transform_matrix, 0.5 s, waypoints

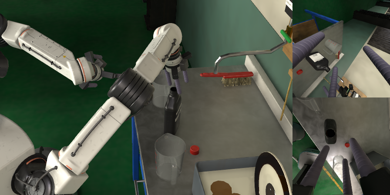R 759 -237 280, 23 -11 -97, 90 -35 25, 63. L 607 22 311, 78 26 -56, 30 63 72, 116. Camera -372 -929 1233, 63 48 -61, 61 -79 1
right matrix: 0.368 0.901 0.230 0.759 0.930 -0.352 -0.111 -0.237 -0.019 0.254 -0.967 0.280; gripper: 0.063
left matrix: -0.544 0.298 0.785 0.607 0.728 0.632 0.264 0.022 -0.417 0.715 -0.561 0.311; gripper: 0.116

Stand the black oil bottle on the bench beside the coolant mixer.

right matrix: 0.438 0.856 0.274 0.776 0.899 -0.417 -0.136 -0.190 -0.002 0.306 -0.952 0.271
left matrix: -0.543 0.299 0.785 0.607 0.729 0.632 0.264 0.023 -0.417 0.715 -0.561 0.311
